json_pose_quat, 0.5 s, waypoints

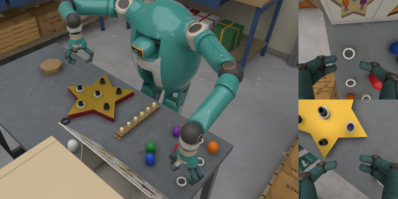R 369 -245 144, 1 1 -100, 74 -68 0, 48, tips 0 -33 129, 12 32 131, -12 32 131. L 511 528 58, -1 -1 -100, -12 -99 1, 48, tips 0 33 129, 12 -32 131, -12 -32 130. Base. Camera 1048 807 948, -57 -49 -66, -66 75 1
{"right": {"position": [0.369, -0.245, 0.144], "rotation": [0.004, -0.915, -0.402, -0.005], "gripper": 0.048, "thumb": [0.000, -0.033, 0.129], "index": [0.012, 0.032, 0.131], "middle": [-0.012, 0.032, 0.131]}, "left": {"position": [0.511, 0.528, 0.058], "rotation": [0.004, 0.998, -0.060, -0.004], "gripper": 0.048, "thumb": [0.000, 0.033, 0.129], "index": [0.012, -0.032, 0.131], "middle": [-0.012, -0.032, 0.130]}, "base": [0.000, 0.000, 0.000]}

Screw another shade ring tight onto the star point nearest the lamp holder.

{"right": {"position": [0.370, -0.245, 0.144], "rotation": [0.003, -0.916, -0.402, -0.004], "gripper": 0.049, "index": [0.012, 0.032, 0.130], "middle": [-0.012, 0.032, 0.130]}, "left": {"position": [0.514, 0.526, 0.014], "rotation": [-0.003, 0.998, -0.061, -0.004], "index": [0.012, -0.033, 0.131], "middle": [-0.012, -0.033, 0.131]}}
